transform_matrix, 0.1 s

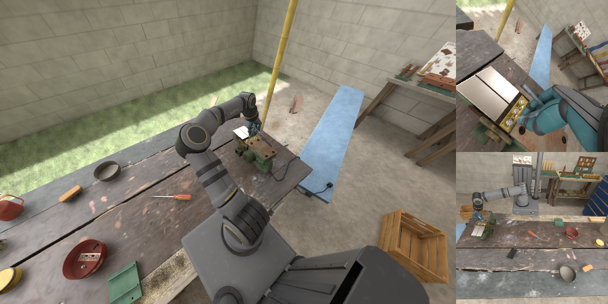R 373 -342 994, -3 27 -96, -18 -95 -26, 3, tips 13 30 104, 20 44 105, 5 46 106. Base. Head -38 52. Camera -1 111 1559, 49 -39 -78, -62 -78 0
matrix: 0.982 -0.185 -0.031 0.373 -0.170 -0.948 0.269 -0.342 -0.079 -0.259 -0.963 0.994; gripper: 0.003; thumb: 0.013 0.030 0.104; index: 0.020 0.044 0.105; middle: 0.005 0.046 0.106
base: 0.000 0.000 0.000
head: -0.669 0.899

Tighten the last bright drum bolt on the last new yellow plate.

matrix: 0.941 -0.339 0.005 0.372 -0.325 -0.900 0.291 -0.341 -0.094 -0.276 -0.957 0.996; gripper: 0.000; thumb: 0.013 0.039 0.101; index: 0.019 0.040 0.103; middle: 0.005 0.040 0.103
head: -0.667 0.899
